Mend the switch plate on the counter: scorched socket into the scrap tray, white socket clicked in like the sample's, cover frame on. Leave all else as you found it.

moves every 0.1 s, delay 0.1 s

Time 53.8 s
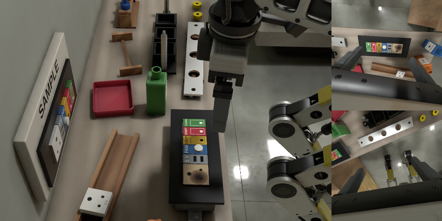C545 R533591446500600500520500598110e576549503 L524610365500600500481500402110e587563333

hold
B503500495
B511500481
L499500501 B522499463
R498501502 B531498447
L498501502 B537498438
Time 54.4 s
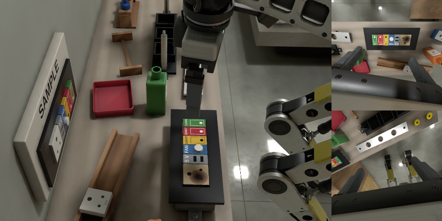C545 R528591455500600500527500596110e575549507 L512610375500600500473500404110e577563336

B538498436
B535498441
L501499500 B528499452
B518500468
L501499498 B507500486
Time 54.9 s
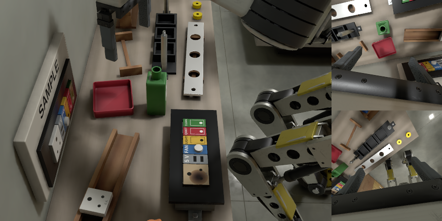C545 R515592483500600500546500589110e572549524 L482610408500600500454500411110e537563357

R501499498
L501500498
hold
hold
hold
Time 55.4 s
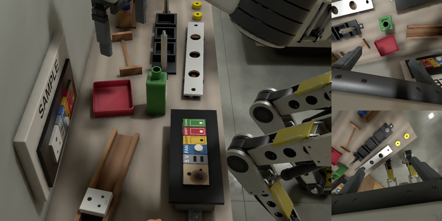C545 R515591484500600500547500588110e572549526 L482610409500600500453500412110e533563359

L504502496500503500500
L508505489500508500500
L516509479500515500500
L521511473500520500500
L518510478500517500500
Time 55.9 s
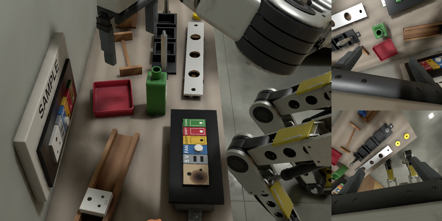C545 R515591484500600500547500588110e572549526 L486613403500600500440500420110e535570354

L511507486500511500500
L508504489499507499500e500526494
L507504490499506499500e499525496
L507504493499507500500e499520497
L506503494499508500500e505505496
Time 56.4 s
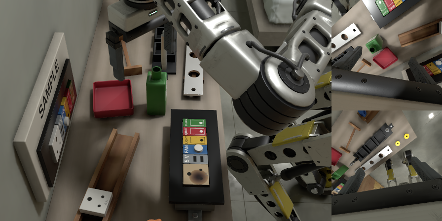C545 R515591484500600500547500588110e572549526 L492616396500600500426500433110e536589347

L507503491500507500500e515493492
L508504489500506500500e520488491
L508504490500506500500e520487492
L512507485500511499500e530479491
L522512472500521500500e553469488
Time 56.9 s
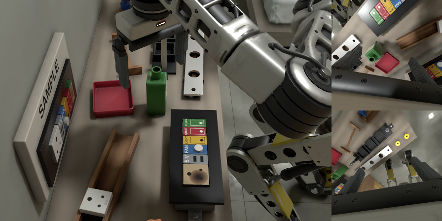C545 R514591484500600500547500588110e572549526 L496618391500600500417500444110e544587344

L531517461500528500500e566472489
L534520457500528500500
L531522461500527500500
L525523468500526500500
L517522478500521499500
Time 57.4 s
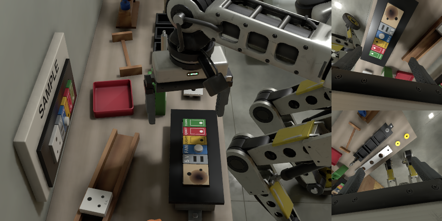C545 R515591484500600500547500588110e572549526 L512628372499600500401499488110e574577340

L508518490500511499500
L503512497
L501505500499500500500
L500501500
hold
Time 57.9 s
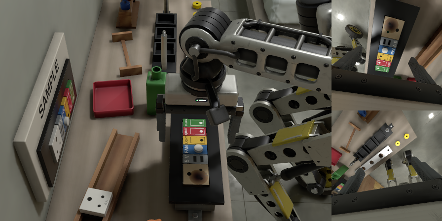C545 R515591484500600500547500588110e572549526 L515635368500600500400500502110e582578340

hold
L500505500
L499511499
L500519499
L500523499
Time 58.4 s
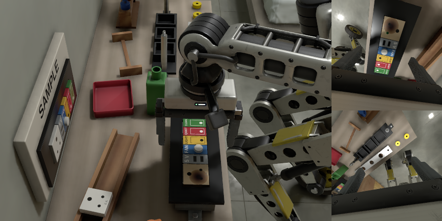C545 R515591484500600500547500588110e572549526 L515638367500600500400500502110e581578340

L500520500
L500514500
L500507500
hold
hold
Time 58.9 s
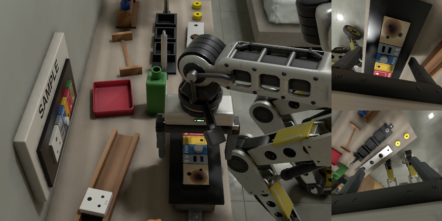C545 R515591484500600500547500588110e572549526 L515646367500600500400500502110e580579340

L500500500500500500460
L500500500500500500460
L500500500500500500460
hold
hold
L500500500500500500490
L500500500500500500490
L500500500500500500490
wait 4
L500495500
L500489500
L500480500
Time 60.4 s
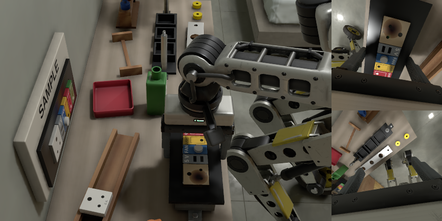C545 R514591484500600500547500588110e572549526 L515646367500600500400500502092e581579340

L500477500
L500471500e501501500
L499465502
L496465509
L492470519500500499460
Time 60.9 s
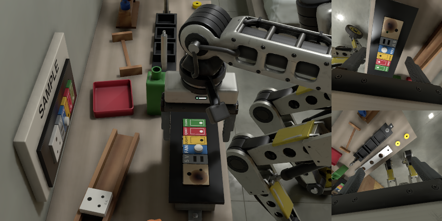C545 R515591484500600500547500588110e572549526 L515631367500600500400500502085e581578340

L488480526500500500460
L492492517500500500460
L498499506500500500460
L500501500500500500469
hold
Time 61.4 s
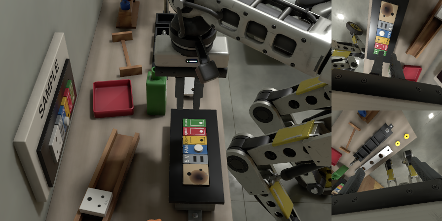C545 R514591484500600500547500588110e572549526 L511622375500600500400500502002e573577340

L500501499500500500540
L502505496500500500540
L504510492500500500540
L506515488501500500540
L507519486500500500540
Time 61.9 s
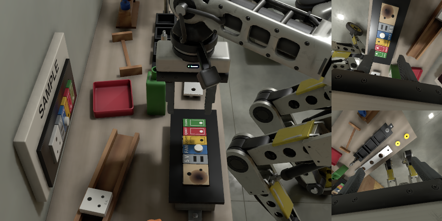C545 R514591484500600500547500588110e572549526 L512625374500600500400500502055e575577340

L506521487500500500527
L505522489
L503521492
L502520496
L501520498
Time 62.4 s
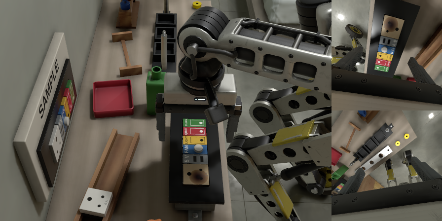C545 R515591484500600500547500588110e572549526 L515636368500600500400500502108e581578340

L500520499
L500518500
L500514500
L500508500
hold
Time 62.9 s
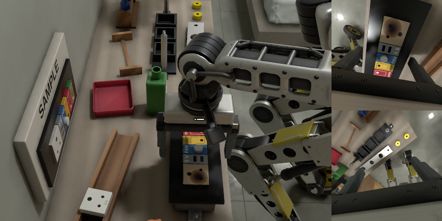C545 R514591484500600500547500588110e572549526 L515645367500600500400500502108e580578340

hold
L500500500500500500460
L500500500500500500460
L500500500500500500460
L500500500500500500490
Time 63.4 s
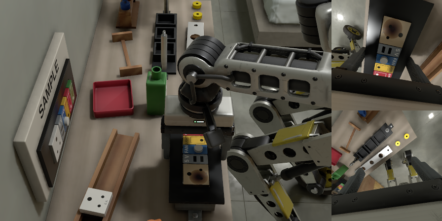C545 R515591484500600500547500588110e572549526 L515646367500600500400500502092e580578340

L500500500500500500490
L500500500500500500490
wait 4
L500494500
L500486500
L500476500
L500468501e503500500
L498462504e498500500
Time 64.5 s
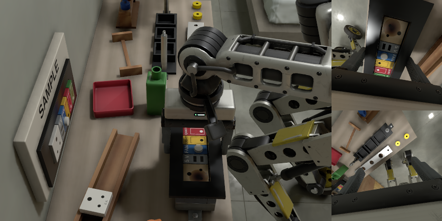C545 R514591484500600500547500588110e572549526 L515641367500600500400500502092e581578340

L496461509
L489467524
L482475539
L477485550
L476493553500499500500
